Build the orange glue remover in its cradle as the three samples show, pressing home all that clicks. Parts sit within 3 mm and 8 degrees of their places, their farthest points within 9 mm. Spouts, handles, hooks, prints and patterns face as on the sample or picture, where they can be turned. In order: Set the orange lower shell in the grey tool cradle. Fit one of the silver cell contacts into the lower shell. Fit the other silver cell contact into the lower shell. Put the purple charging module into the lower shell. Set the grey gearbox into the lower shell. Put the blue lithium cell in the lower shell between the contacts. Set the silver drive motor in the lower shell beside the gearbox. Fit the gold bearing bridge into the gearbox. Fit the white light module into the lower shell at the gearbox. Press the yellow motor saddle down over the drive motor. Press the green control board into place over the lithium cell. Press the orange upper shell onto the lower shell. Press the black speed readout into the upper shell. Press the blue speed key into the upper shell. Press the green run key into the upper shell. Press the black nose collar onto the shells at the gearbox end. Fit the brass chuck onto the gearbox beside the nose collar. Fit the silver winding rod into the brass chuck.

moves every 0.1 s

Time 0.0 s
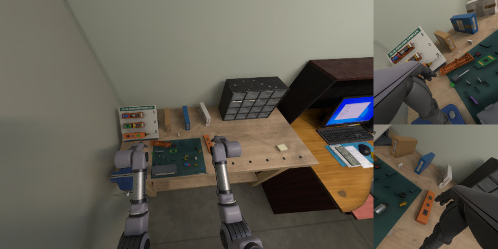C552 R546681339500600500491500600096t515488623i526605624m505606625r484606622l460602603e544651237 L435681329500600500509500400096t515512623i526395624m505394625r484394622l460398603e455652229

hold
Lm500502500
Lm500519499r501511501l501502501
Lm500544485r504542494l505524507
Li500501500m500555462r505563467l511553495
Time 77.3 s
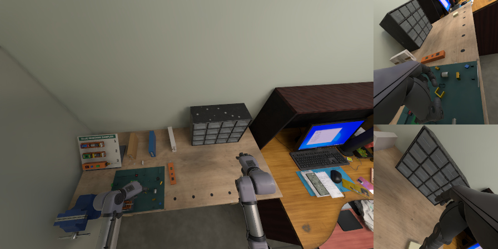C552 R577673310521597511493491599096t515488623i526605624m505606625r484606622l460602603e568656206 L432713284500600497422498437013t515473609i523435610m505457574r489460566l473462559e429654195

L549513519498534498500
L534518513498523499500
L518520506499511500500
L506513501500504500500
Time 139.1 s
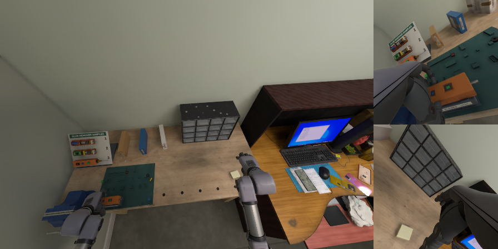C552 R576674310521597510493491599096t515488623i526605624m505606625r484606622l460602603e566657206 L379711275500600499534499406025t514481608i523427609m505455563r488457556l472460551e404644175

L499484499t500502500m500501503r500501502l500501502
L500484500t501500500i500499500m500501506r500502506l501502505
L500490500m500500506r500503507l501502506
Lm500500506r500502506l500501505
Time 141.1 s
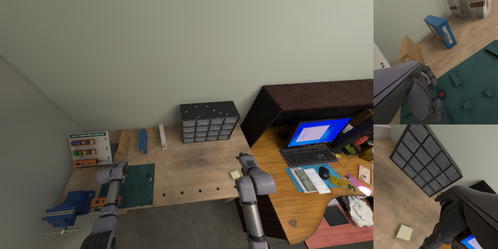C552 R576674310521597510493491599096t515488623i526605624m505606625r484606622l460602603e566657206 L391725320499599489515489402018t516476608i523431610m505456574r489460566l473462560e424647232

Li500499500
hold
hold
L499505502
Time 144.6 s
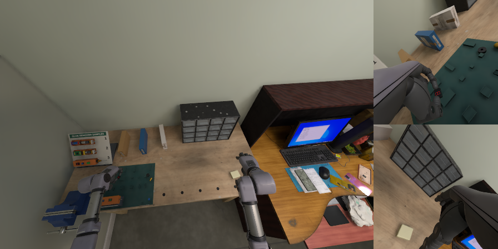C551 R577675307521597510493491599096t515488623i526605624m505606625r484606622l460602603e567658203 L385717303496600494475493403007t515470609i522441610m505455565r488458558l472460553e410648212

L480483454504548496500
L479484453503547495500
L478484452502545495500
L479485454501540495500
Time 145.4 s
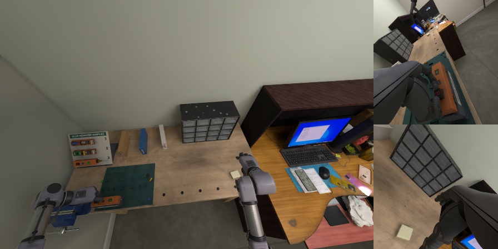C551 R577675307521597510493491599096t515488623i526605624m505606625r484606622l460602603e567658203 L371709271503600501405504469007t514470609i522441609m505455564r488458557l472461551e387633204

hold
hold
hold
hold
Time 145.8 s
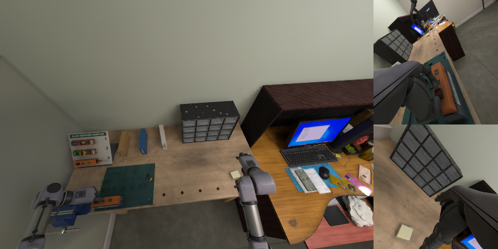C551 R577675308521597510493491599096t515488623i526605624m505606625r484606622l460602603e567658203 L371709271504600500405504469007t515470609i522441609m505455563r488457556l472460551e387633205

L500500501
L501500501
hold
hold
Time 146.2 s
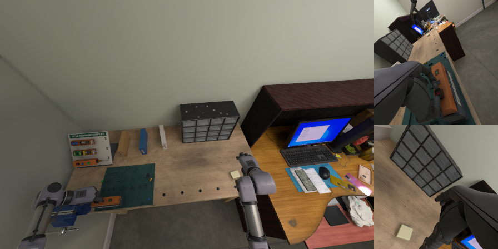C551 R577675308521597510493491599096t515488623i526605624m505606625r484606622l460602603e567658203 L371709271504600500405504469007t515470609i522441609m505455563r488457556l472460551e387633205

hold
hold
L501501500498501503500
L501501501497502505500
L502501502496503506500
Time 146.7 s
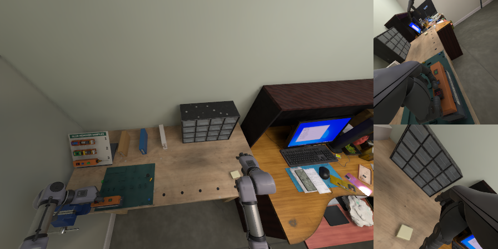C551 R577675308521597510493491599096t515488623i526605624m505606625r484606622l460602603e567658203 L371709271500600498404499471007t515470609i522441609m505455563r488457556l472460551e388634205

L501501501496503506500
L501502501498502504500
L500503500
L500503499
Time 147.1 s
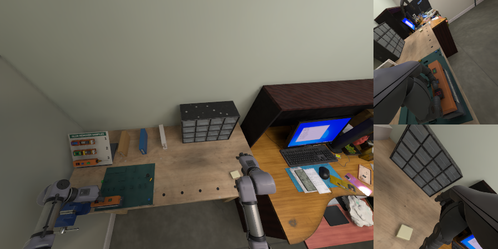C552 R576674310521597510493491599096t515488623i526605624m505606625r484606622l460602603e566657206 L370709275494600494404493475007t515470609i522441609m505455563r488457556l472460551e389635210

hold
hold
hold
L501503499
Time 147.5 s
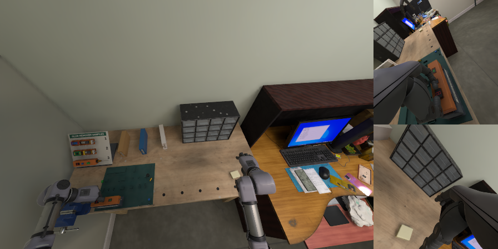C551 R577675308521597510493491599096t515488623i526605624m505606625r484606622l460602603e567658203 L371710271494600495404493474007t515470609i522441609m505455563r488457556l472460551e390636206

L502505498
hold
hold
L502506498t504484493i499512494
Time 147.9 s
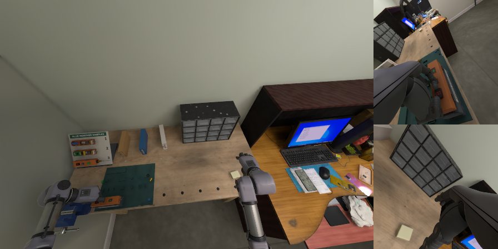C551 R577675308521597511493491599096t515488623i526605624m505606625r484606622l460602603e567658203 L371710271494600495404492474008t515471609i522441609m505455563r488457556l472460551e390636206

L503508497t504483492i499513493
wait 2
Li499513494
hold
L503508496t505478490i499516491
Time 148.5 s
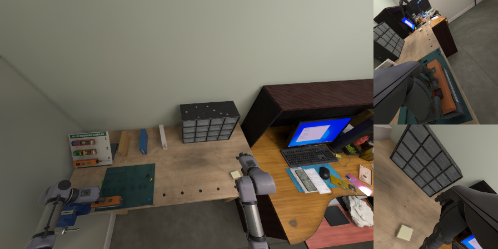C551 R576675308521597511493491599096t515488623i526605624m505606625r484606622l460602603e567658203 L372711271494600495404492474008t515471608i522441608m505455563r488457556l472460551e391636206

L504510496t505477489i499517491
L504511495t503478490i498518490
hold
hold
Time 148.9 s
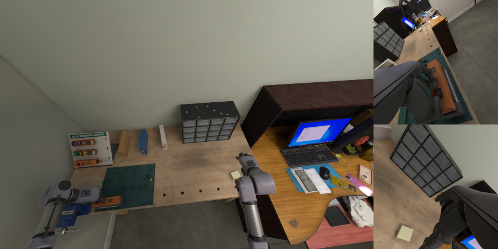C551 R576675308521597511493491599096t515488623i526605624m505606625r484606622l460602603e567658203 L372711271493600495404492474008t515471608i522441608m505455563r488457556l472460551e391636205

L502505498t503483493i499514493
L501500500t501494498i500505498
L500499501t500501500i500500499
Li500499500
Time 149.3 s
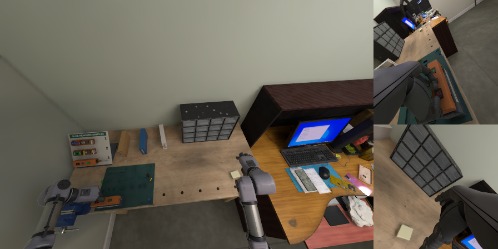C551 R577675307521597510493491599096t515488623i526605624m505606625r484606622l460602603e567658203 L371710271494600494404493474008t515471608i522441609m505455563r488457556l472460551e390636206

Lt500502500
L501498501t500502500i500498500m500500501
L504492501500499500500t500504500i500493501m500501505r500502504l500501504
L510487500500498500500t501502500m500502507r500501505
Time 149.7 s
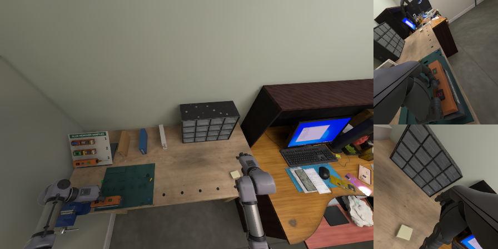C552 R576674310521597510493491599096t515488623i526605624m505606625r484606622l460602603e566657206 L371708276494600494404493474012t515474608i522438609m505455565r488457556l472460551e389635210

L525491501500495499500t501500500m500501507r500501505l500501504
L540499502500491498500i500498500m500500506r500501505l500501504
L550505502501487498500i500499500r500501505l500501504
L554507503501483498500r500501504l500501504
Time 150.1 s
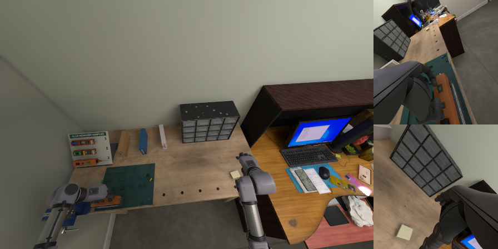C552 R576674310521597510493491599096t515488623i526605624m505606625r484606622l460602603e566657206 L387707277496600494408494462014t516474608i523434609m505456573r489459564l473462557e391638200

L555507503501481497500m500500501
L556507503502480497500m500500501r500501501
L554508503502480497500
L554508502502481497500
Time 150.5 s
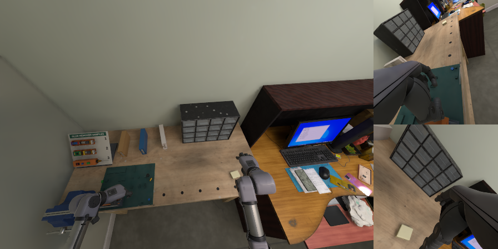C551 R577675307521597510493491599096t515488623i526605624m505606625r484606622l460602603e567658203 L412711274502600496423498436014t516474608i523434609m505456574r489460566l473462559e406648185

L556508503502482498500
L553510503502483498500
L544519503502486499500
L532528501501490499500
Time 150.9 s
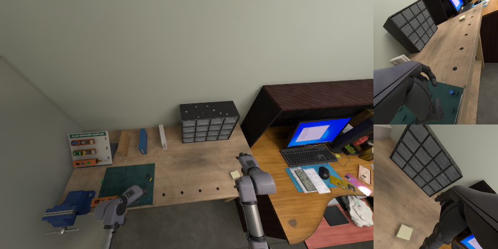C552 R576674310521597510494491599096t515488623i526605624m505606625r484606622l460602603e566657206 L433715279505600499441502419014t516474608i523433609m505456574r489460566l473462559e431655184

L518530500
L505525500
L499514501501500501500
L499505500
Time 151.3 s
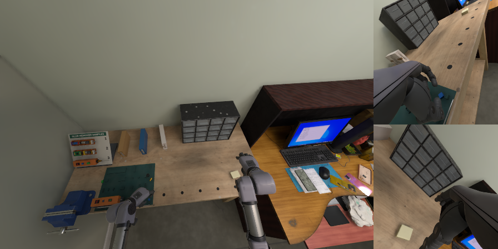C551 R577675308521597511493491599096t515488623i526605624m505606625r484606622l460602603e567658203 L439726276506600500446503416014t516474608i523433609m505456574r489460566l473462559e440657181

hold
hold
L501505502500500503500
L503510503500501505500
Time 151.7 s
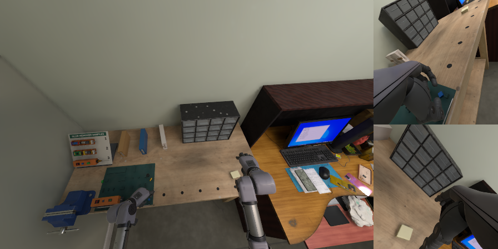C551 R577675307521597510493491599096t515488623i526605624m505606625r484606622l460602603e567658203 L439727276504600500446502416014t516474608i523433609m505456574r489460566l473462559e441657182

L503511502500501504500
L500510500
L500506500
hold
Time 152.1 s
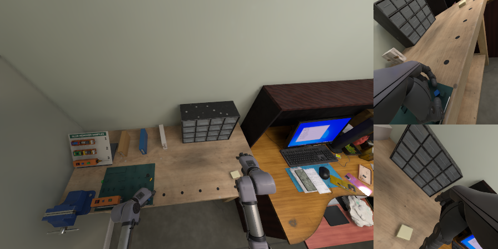C551 R577675307521597510493491599096t515488623i526605624m505606625r484606622l460602603e567658203 L439731276500600500445500417014t516474608i523433609m505456574r489460566l473462559e443658183

hold
hold
Lt500498500i500501500
Lt500495500i500505500
hold
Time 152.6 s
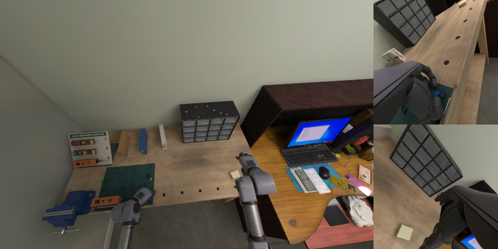C551 R577675308521597510493491599096t515488623i526605624m505606625r484606622l460602603e567658203 L440731276500600500445500417009t516471608i522436609m505456574r489460566l473462559e443658183

Li500505500
Li500505500
Lt500499500i500505500
Lt500498500i500505500
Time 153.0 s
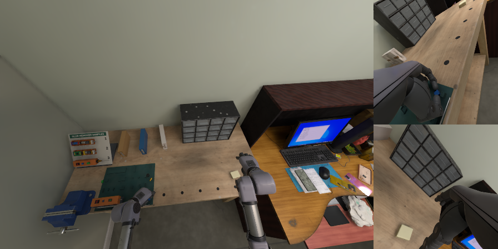C551 R577675308521597510493491599096t515488623i526605624m505606625r484606622l460602603e567658203 L440731276500600500445500417004t516468608i522442609m505456574r489460566l473462559e443658183

Lt500497500i500505500
Lt500496500i500505500
Lt500499499i500501499
Lt501496498i500504497m500500498r500500498l500500498
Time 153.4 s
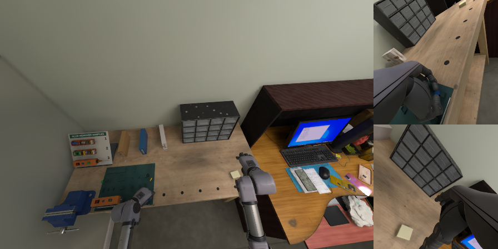C551 R577675308521597510493491599096t515488623i526605624m505606625r484606622l460602603e567658203 L439731276500600500445500417002t515467608i522445610m505456574r489460566l473462559e443658183

Lt501492496i499507495m500500497r500500497
Lt501495497i500504497m500500497r500500497l500500497
Lt501494498i500505498m500500497r500500497
Lm500500497r500500497l500500498
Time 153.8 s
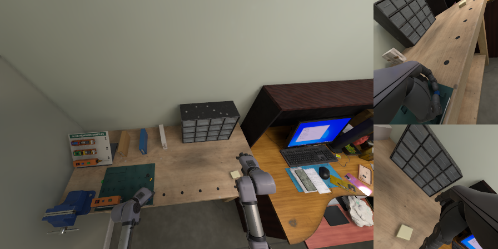C551 R577675308521597510493491599096t515488623i526605624m505606625r484606622l460602603e567658203 L439731276500600500445500417000t515466608i522445609m505456570r489460562l473462556e443658183

Lt501493498i499507497m500500497r500500497l500500498
Lt502492497m500500497r500499498l500500498
Lt502491497i499508496m500500497r500499498l500500498
L500498500t502490496i499509495m500500497r500499498l500499498
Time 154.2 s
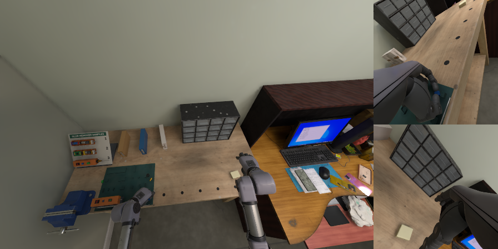C551 R577675308521597510493491599096t515488623i526605624m505606625r484606622l460602603e567658203 L440731276500600500445500417000t515466608i522446610m505456566r488459559l473462554e443658183

L499494500
L495486500500499500500i499510494m500499498r500499498l500499498
L488479499500497500500
L473476497500491500500
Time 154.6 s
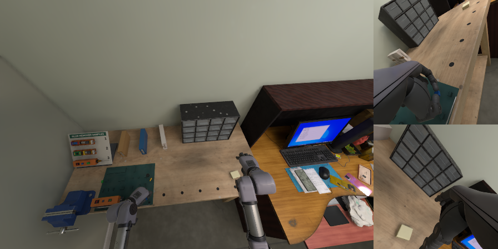C552 R576674310521597510493491599096t515488623i526605624m505606625r484606622l460602603e566657206 L435723280500600500447500415000t515466608i522445610m505455564r488458557l472461552e439657185

L458477496500486499500m500500499r500499499l500499499
L449477496501481499500
L446477496501477499500
L446477495501475500500
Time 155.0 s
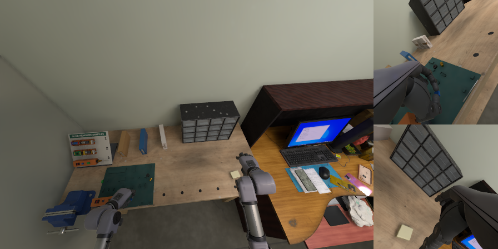C551 R577675308521597510493491599096t515488623i526605624m505606625r484606622l460602603e567658203 L413714274501600501477502403000t515466608i522445610m505455563r488457556l472460551e424653173

L444476495502473500500
L446477496502475500500
L446479496502476500500
L448483496501480500500
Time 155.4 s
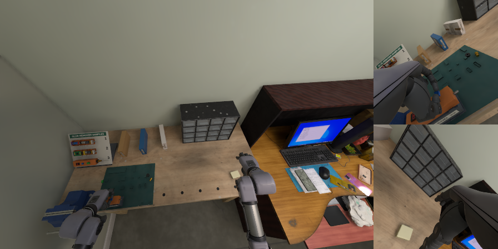C551 R577675308521597510493491599096t515488623i526605624m505606625r484606622l460602603e567658203 L390704272501600504513504401000t515466608i522446610m505455563r488457556l472460551e405643167

L451490495501483500500
L468506497501490501500
L488519499500495501500
L499516500
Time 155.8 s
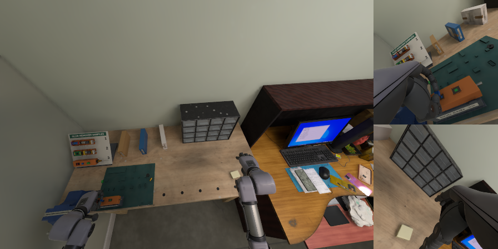C551 R577675308521597510493491599096t515488623i526605624m505606625r484606622l460602603e567658203 L378707271500600505526505404000t515466608i522446610m505455563r488457556l472460551e398639167

L500506500
hold
hold
hold
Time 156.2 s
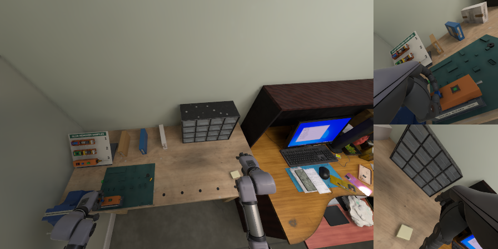C552 R576674310521597510493491599096t515488623i526605624m505606625r484606622l460602603e566657206 L377707275500600505525505403000t515466608i522446610m505455563r488457556l472460551e398639172

hold
L500500500501500502500
L501501500502499504500
L502503500502499504500
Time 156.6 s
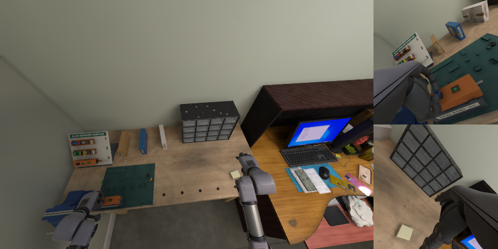C551 R577675308521597510493491599096t515488623i526605624m505606625r484606622l460602603e567658203 L378708271496600507527508404000t515466608i522446610m505455563r488457556l472460551e401640167

L501504500
L500504500
L500504500
L501504500t503491496i499511493
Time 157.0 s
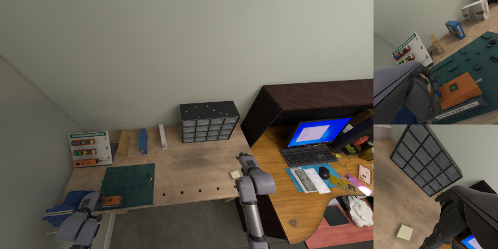C551 R577675308521597510493491599096t515488623i526605624m505606625r484606622l460602603e567658203 L378710271495600507527508404000t515466608i522446610m505455563r488457556l472460551e403642167

hold
L500501499
hold
hold
L501504498
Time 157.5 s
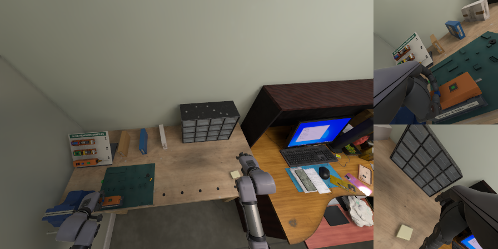C551 R577675308521597510493491599096t515488623i526605624m505606625r484606622l460602603e567658203 L378710271495600507527508404000t515466608i521446610m505455563r488457556l472460551e404642167

L501505498
L501505497
hold
L502504498
hold
Lt503493498i500508495
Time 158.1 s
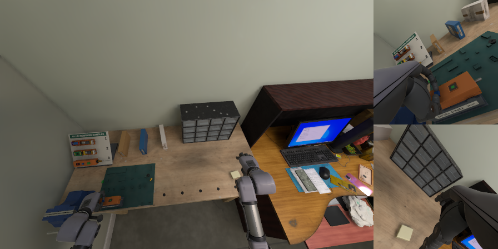C551 R576675308521597511493491599096t515488623i526605624m505606625r484606622l460602603e567658203 L378710271495600508527509404000t515466608i522446610m505455563r488457556l472460551e404642167

L501502499t501498499i500503498
L500500500t500501500i500499500
hold
Lt500501500i500499500
Lt500501500i500499500
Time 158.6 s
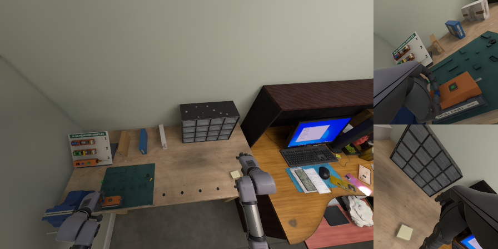C552 R576674310521597510493491599096t515488623i526605624m505606625r484606622l460602603e566657206 L377710275495600507526508404002t515467608i522444610m505455563r488457556l472460551e402641172

L499499501t500504500i500497500
L496492505t500507500i501491500m500501503r500501503l500501502
L490488512500499500500t501509500i501489500m500500506r500502506l501502505
L479494525500496499500m500500506r500503507l501502506
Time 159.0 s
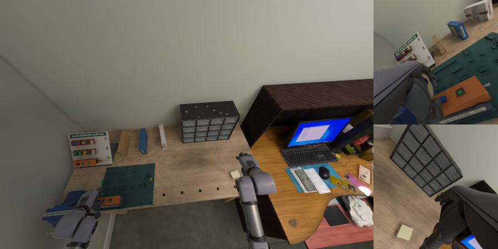C551 R577675307521597510493491599096t515488623i526605624m505606625r484606622l460602603e567658203 L375707275495600507528508404015t515475608i523435610m505456567r488459560l473462554e401641169

L469505538499493497500t500502501m500500506r500501505l500501505
L463511546499491496500m500501505r500500504l500500504
L462514547499491496500t500499500r500500503
L465523542500491496500m500500502
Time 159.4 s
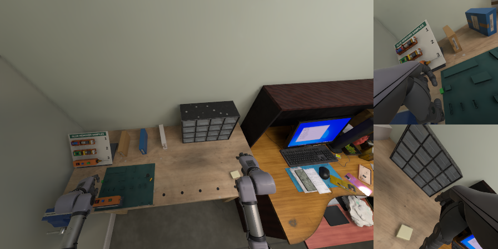C551 R577675307521597511493491599096t515488623i526605624m505606625r484606622l460602603e567658203 L359713294501600505540505409016t515476609i523432610m505457573r489460565l473462559e402646193

L472530534500493497500
L486533518500496499500m500500501
L496530505
L500519499
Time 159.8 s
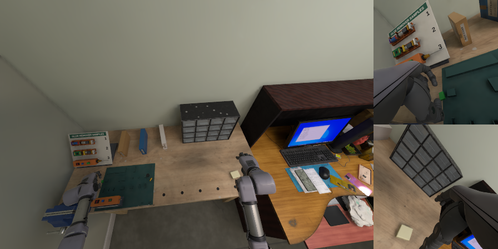C551 R577675307521597511493491599096t515488623i526605624m505606625r484606622l460602603e567658203 L354726300503600506545503411016t515475608i523432610m505457574r489460566l473462559e406645216

L500506500
hold
hold
L499506501497499502500
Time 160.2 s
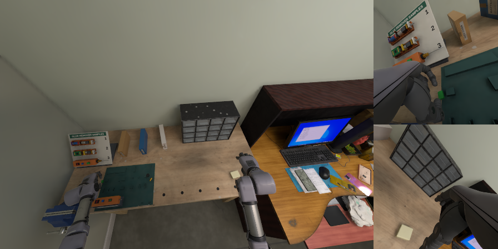C551 R577675307521597510493491599096t515488623i526605624m505606625r484606622l460602603e567658203 L354727300502600505545504411016t515475608i523432610m505457574r489460566l473462559e406644217

L499511503494499503500
L500511504496499502500
L500510502
hold
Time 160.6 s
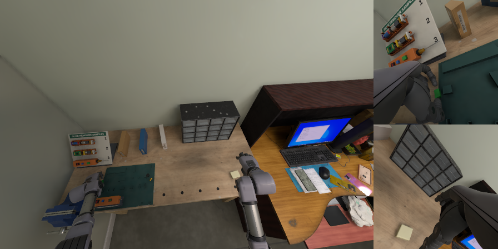C552 R576674310521597510493491599096t515488623i526605624m505606625r484606622l460602603e566657206 L353731306500600500546500411016t515475608i523432610m505457574r489460566l473462559e407642229

L500502500
hold
hold
Lt500498500i500502500
Lt500495500i499505500
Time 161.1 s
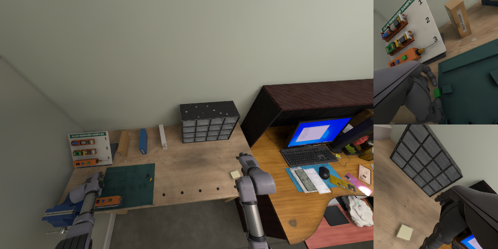C551 R577675308521597510493491599096t515488623i526605624m505606625r484606622l460602603e567658203 L353732301500600500546500411015t515475608i523433610m505457574r489460566l473462559e409642226

Li499505500
Li499505500
Li499506500
Lt500498500i499505500
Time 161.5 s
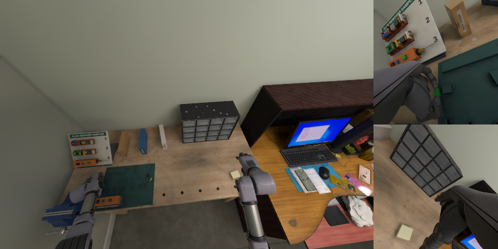C551 R577675308521597510493491599096t515488623i526605624m505606625r484606622l460602603e567658203 L353732301500600500546500411007t515471608i522440610m505457574r489460566l473462559e409642226

Lt500498500
Lt501498499i500503498m500500499
Lt501495497i500506496m500500497r500500497l500500498
L500500500t501491496i499509494
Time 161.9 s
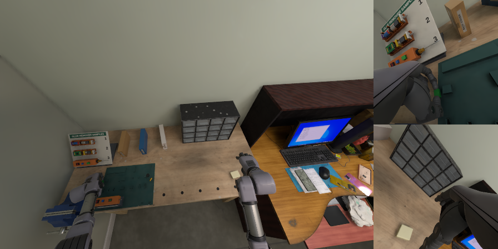C551 R577675308521597510493491599096t515488623i526605624m505606625r484606622l460602603e567658203 L353732301500600500546500411006t515470608i522442609m505457572r489460564l473462558e409642226

Lm500500497r500500497l500500497
Lt501490497i499510495m500500497r500500497
Lt502490496m500500497l500500498
Lm500500497r500500497l500500498
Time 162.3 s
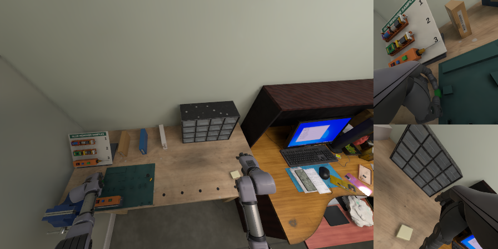C551 R577675308521597511493491599096t515488623i526605624m505606625r484606622l460602603e567658203 L353731302500600500546501411005t514470608i522442610m505457569r489460561l473462556e409642226

Lm500500497r500499497l500500498
L501501499
L501498499m500500497r500499498l500499498
L501494499
